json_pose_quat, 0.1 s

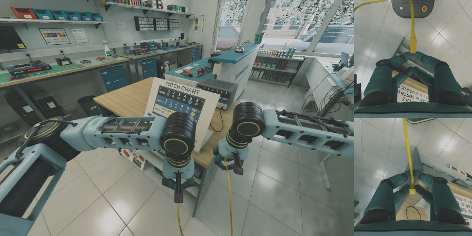R 402 -170 951, 10 -2 -99, 18 98 0, 0, tips 19 -4 129, 19 5 130, -19 10 130, -19 -13 131. L 329 2 959, 5 0 -100, -1 100 0, 1, tips 19 9 130, 19 -8 130, -19 -5 130, -19 5 130. Base. Camera 141 1 1352, 80 2 -60, 2 -100 0
{"right": {"position": [0.402, -0.170, 0.951], "rotation": [0.052, 0.088, 0.995, -0.005], "gripper": 0.000, "thumb": [0.019, -0.004, 0.129], "index": [0.019, 0.005, 0.130], "middle": [-0.019, 0.010, 0.130], "ring": [-0.019, -0.013, 0.131]}, "left": {"position": [0.329, 0.002, 0.959], "rotation": [0.026, -0.004, 1.000, 0.002], "gripper": 0.001, "thumb": [0.019, 0.009, 0.130], "index": [0.019, -0.008, 0.130], "middle": [-0.019, -0.005, 0.130], "ring": [-0.019, 0.005, 0.130]}, "base": [0.000, 0.000, 0.000]}

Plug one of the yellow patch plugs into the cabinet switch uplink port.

{"right": {"position": [0.402, -0.171, 0.951], "thumb": [0.019, 0.025, 0.107], "index": [0.019, -0.036, 0.091], "middle": [-0.019, -0.033, 0.092], "ring": [-0.019, 0.033, 0.092]}, "left": {"position": [0.329, 0.002, 0.960], "gripper": 0.000, "thumb": [0.019, -0.013, 0.117], "index": [0.019, 0.024, 0.107], "middle": [-0.019, 0.026, 0.107], "ring": [-0.019, -0.026, 0.107]}, "base": [-0.003, -0.014, 0.019]}
